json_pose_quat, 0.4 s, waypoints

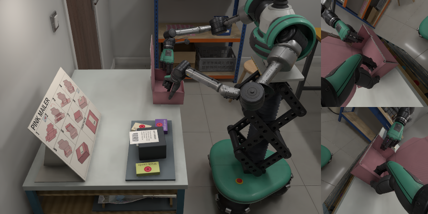R 524 -113 44, 9 4 -100, 4 100 4, 3, tips 16 41 122, 23 59 124, 7 59 123, -11 44 56, -22 42 51. L 524 122 50, 32 11 -94, -1 99 11, 16, tips 16 -33 123, 24 -65 125, 6 -64 125, -10 -41 61, -22 -40 55. Base. Camera 575 1402 901, 0 -81 -58, -100 0 0
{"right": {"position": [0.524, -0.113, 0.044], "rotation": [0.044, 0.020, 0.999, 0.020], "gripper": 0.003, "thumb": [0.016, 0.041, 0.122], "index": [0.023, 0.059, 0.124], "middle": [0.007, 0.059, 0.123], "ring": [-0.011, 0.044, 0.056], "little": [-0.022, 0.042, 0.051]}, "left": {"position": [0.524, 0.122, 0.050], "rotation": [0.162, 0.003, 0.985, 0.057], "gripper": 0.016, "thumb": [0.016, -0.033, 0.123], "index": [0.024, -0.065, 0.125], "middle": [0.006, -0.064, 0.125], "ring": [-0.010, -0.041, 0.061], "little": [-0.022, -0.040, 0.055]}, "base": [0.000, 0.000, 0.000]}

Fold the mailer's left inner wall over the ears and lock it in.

{"right": {"position": [0.524, -0.116, 0.034], "rotation": [0.039, 0.021, 0.999, 0.015], "gripper": 0.000, "thumb": [0.019, 0.067, 0.109], "index": [0.021, 0.046, 0.119], "middle": [0.006, 0.047, 0.118], "ring": [-0.011, 0.043, 0.056]}, "left": {"position": [0.526, 0.123, 0.051], "rotation": [0.188, -0.010, 0.982, -0.016], "gripper": 0.000, "thumb": [0.017, -0.052, 0.116], "index": [0.022, -0.054, 0.122], "middle": [0.005, -0.052, 0.121], "ring": [-0.010, -0.041, 0.060], "little": [-0.022, -0.040, 0.054]}}
